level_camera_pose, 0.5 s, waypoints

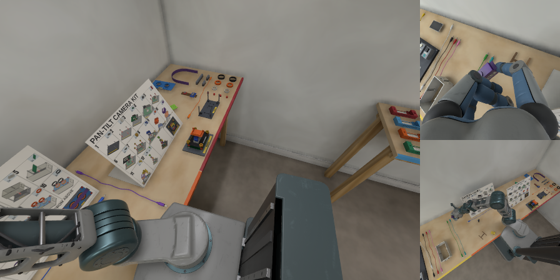R -717 575 -185, -59 73 -36, 41 65 64, 0, tips 0 20 129, 27 0 161, 0 -19 96, -27 0 161. Base. Head -74 50. Camera 750, 0 77 64, 100 0 0
R321644204441573464541565564000t500500500i500500500m500500500r500500500 B500500500 E500500

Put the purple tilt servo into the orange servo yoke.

R332623220439574472521550584000t500508492i486500495m500495502r514500495
